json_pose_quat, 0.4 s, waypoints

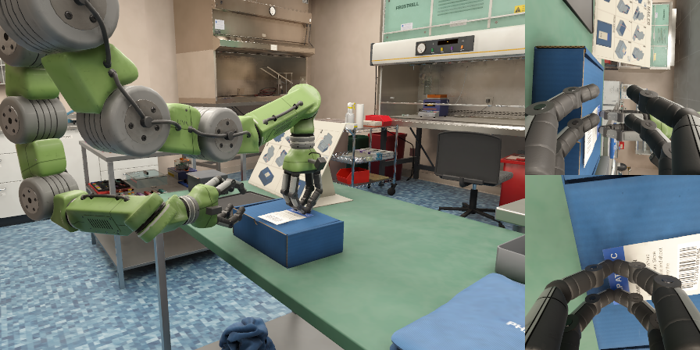R 605 -24 92, 1 0 -100, -100 8 -1, 0, tips 19 -4 146, 18 7 146, -18 7 146, -18 -4 146. L 448 35 122, 92 37 -10, 10 1 99, 28, tips 18 22 147, 18 -22 147, -18 -22 146, -18 22 147. Base. Camera 6 -784 383, 52 82 -21, 84 -54 -1
{"right": {"position": [0.605, -0.024, 0.092], "rotation": [0.002, -0.677, 0.736, -0.002], "gripper": 0.000, "thumb": [0.019, -0.004, 0.146], "index": [0.018, 0.007, 0.146], "middle": [-0.018, 0.007, 0.146], "ring": [-0.018, -0.004, 0.146]}, "left": {"position": [0.448, 0.035, 0.122], "rotation": [0.369, 0.422, 0.609, 0.561], "gripper": 0.028, "thumb": [0.018, 0.022, 0.147], "index": [0.018, -0.022, 0.147], "middle": [-0.018, -0.022, 0.146], "ring": [-0.018, 0.022, 0.147]}, "base": [0.000, 0.000, 0.000]}

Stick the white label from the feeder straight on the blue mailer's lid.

{"right": {"position": [0.576, -0.027, 0.083], "rotation": [0.000, -0.683, 0.730, 0.000], "thumb": [0.018, 0.005, 0.142], "index": [0.018, -0.007, 0.140], "middle": [-0.018, -0.008, 0.140], "ring": [-0.018, 0.009, 0.140]}, "left": {"position": [0.444, 0.088, 0.127], "rotation": [0.267, 0.367, 0.687, 0.568], "gripper": 0.046, "thumb": [0.018, 0.031, 0.146], "index": [0.018, -0.031, 0.146], "middle": [-0.018, -0.032, 0.146], "ring": [-0.018, 0.031, 0.147]}}
